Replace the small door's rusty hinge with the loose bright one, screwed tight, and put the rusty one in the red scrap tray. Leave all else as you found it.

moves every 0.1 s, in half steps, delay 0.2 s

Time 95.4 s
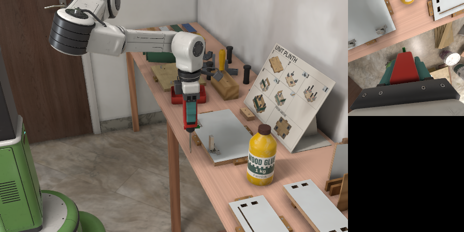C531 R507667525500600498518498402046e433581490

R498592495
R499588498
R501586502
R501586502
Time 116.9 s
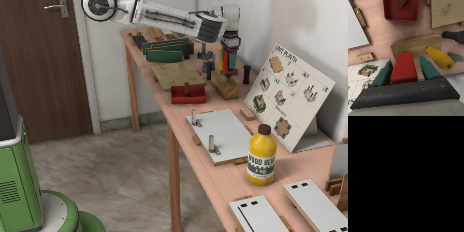C531 R558680675500600501475499597072e526610595

R499436498
R495436498
R490438492500500500522
R473444479506500493500e508476450
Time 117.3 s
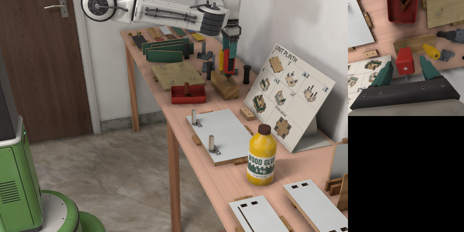C531 R557665675500600501475499597072e528603593

R456452465512500483500
R441464452519500474500
R432474447524500470500
R430478448522500470500
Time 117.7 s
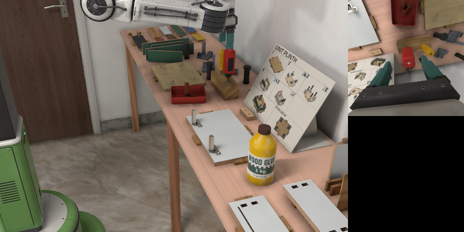C531 R549654668512599510475494597092e529601577

R438480456519500474500e480522421
R455488468512500483500e485512448
R470492478507500492500
R485496491
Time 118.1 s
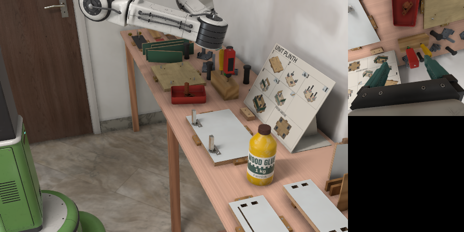C531 R536650658531592523473485595094e525606560

hold
hold
R500500500
hold
